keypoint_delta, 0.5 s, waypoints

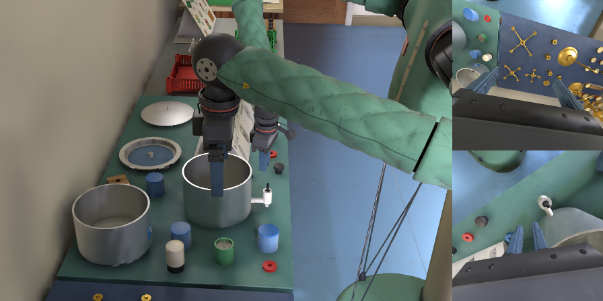R 119 939 1470, 0 100 1, -35 1 -94, 20. L -10 556 852, 0 100 0, -6 0 -100, 110. Base. Camera 1058, 0 52 86, 100 0 0

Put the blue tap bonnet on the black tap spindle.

R457555603549499503454499495 L499501500501500499501500499 B500500501
